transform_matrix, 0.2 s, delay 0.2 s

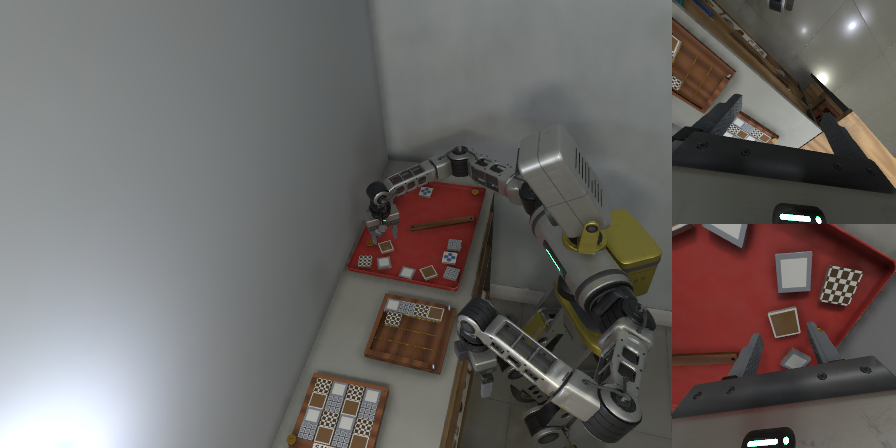R 463 -458 60, 0 0 -100, 100 4 0, 61. L 401 221 298, 0 0 -100, 0 100 0, 110. Base. Camera 649 830 1466, -2 -71 -71, -97 19 -16
right matrix: -0.042 0.999 -0.004 0.463 0.999 0.042 -0.001 -0.458 -0.001 -0.005 -1.000 0.060; gripper: 0.061
left matrix: -1.000 0.000 0.000 0.401 0.000 1.000 0.000 0.221 0.000 0.000 -1.000 0.298; gripper: 0.110
base: 0.000 0.000 0.000

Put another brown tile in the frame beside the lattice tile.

right matrix: -0.042 0.999 -0.004 0.464 0.999 0.042 -0.001 -0.458 -0.001 -0.004 -1.000 0.026
